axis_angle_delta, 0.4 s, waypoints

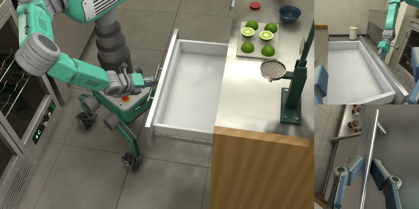R 395 -82 770, 15 82 -56, 59 38 71, 13. L 432 256 999, 20 -98 -7, -92 -21 33, 116. Base. Camera 1201 -717 1898, -49 39 -78, 70 71 -9

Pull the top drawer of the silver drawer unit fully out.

right position: -8.4 -5.3 0.0; rotation: -0.39 0.87 0.30 0.4; gripper: 0.0
left position: 0.0 0.0 0.0; rotation: 0.86 -0.45 0.24 0.1
base: 0.0 0.0 0.0
